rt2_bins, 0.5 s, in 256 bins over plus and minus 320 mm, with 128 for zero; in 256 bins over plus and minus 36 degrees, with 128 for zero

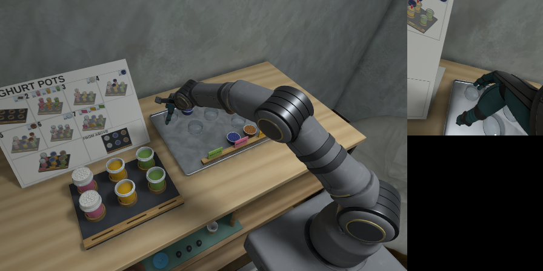R 662 188 101, 15 32 -93, 89 -45 -1, 69, tips 12 -2 105, 18 80 105, 3 80 105. Base. Camera 6 435 738, 58 -36 -73, -48 -88 5

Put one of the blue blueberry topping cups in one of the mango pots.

0 152 92 118 145 117 55 35 128 128 128 128 128 128 128 128 128 128 128 128
